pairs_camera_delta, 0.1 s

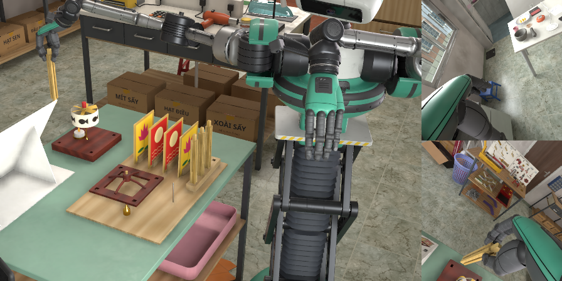R -533 -276 1844, -5 88 48, -91 -23 33, 13, tips 16 32 124, 24 61 125, 6 60 125, -10 43 56, -22 41 51. L 208 -2 1165, -3 86 50, 10 -50 86, 96, tips 15 12 123, 21 -106 124, 4 -106 125, -13 -107 122, -28 -104 102. Base. Camera 1056, 3 -87 -50

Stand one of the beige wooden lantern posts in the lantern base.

R: position x=+0 y=+0 z=+0 grip=-13 thumb thumb_x=+1 thumb_y=+8 thumb_z=-2 index index_x=-1 index_y=-4 index_z=-1 middle middle_x=+0 middle_y=-4 middle_z=-2 ring ring_x=+0 ring_y=+0 ring_z=+0 little little_x=+1 little_y=+0 little_z=+1 | L: position x=+1 y=+0 z=+0 | base forward=+0 left=+0 turn_left=+0.0
